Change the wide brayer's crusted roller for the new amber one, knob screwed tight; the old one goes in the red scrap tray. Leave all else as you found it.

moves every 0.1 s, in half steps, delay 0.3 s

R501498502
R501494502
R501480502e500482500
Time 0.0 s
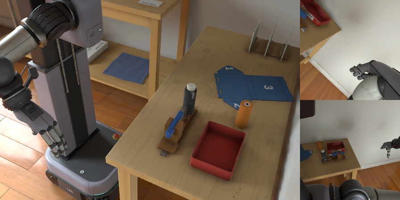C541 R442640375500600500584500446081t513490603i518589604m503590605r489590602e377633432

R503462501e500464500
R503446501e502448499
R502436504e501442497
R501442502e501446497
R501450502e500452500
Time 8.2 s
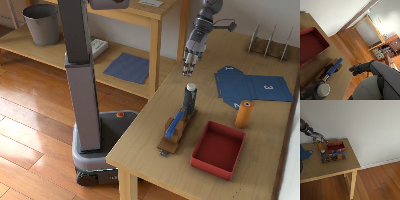C541 R540638455497600502449500414081t513489603i520589604m505590605r491533555e523546525

hold
hold
hold
R498496505
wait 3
R498524501t500503501i500495501m500497500
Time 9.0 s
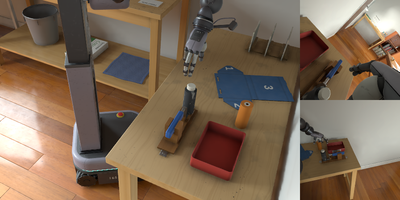C541 R541638454500600500447500415081t513489603i520589604m505590605r491533555e523546526

R498548501499502498500t500511501i500486501m500488500
R499562503t500511501m500488500
R499554503t500511500i500496500m500489500
R499534503t500503500i500498500m500495500
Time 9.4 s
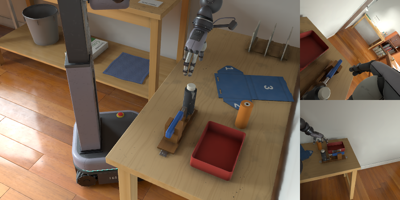C541 R541638454500600500447500415081t513490603i520588605m505589605r491533555e523547526

Rt500501500m500499500
Rt500509500i500493500m500496500r500501499
Rt500502500i500499500m500499500r500501500
Rt500511500i500496500m500494499r500500499
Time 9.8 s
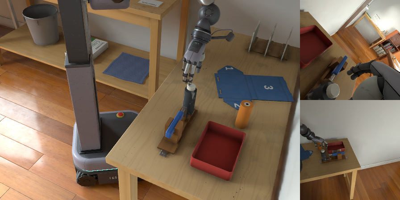C541 R541648454500600500446500416061t513502604i520577606m505576605r491533555e528552524

R498502501500498500500t500502500i500497500m500496500r500500501
R497518499500490500500t500504500m500495500
R496536497498482501500t500503500i500496500m500495501
R496546497498482501500i500496500m500495500
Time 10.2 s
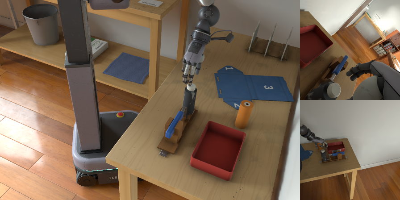C541 R541649454501600500446500416053t513507605i520573606m505573605r491534555e529553524

R497544499500488500500t500504500i500496500m500495500
R498528501500494500500t500504500i500495500m500495500
R499512503t500504500i500495500m500495500
Rt500504500i500494500m500495500
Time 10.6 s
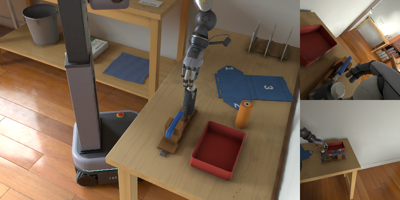C541 R540654454500600499454500411043t513512605i520568606m505567606r491534556e531556524

Rt500504500i500494500m500495500
Rt500505500i500494500m500495500
R498498501t500505500i500494500m500495500
Rt500505500i500494500m500495500
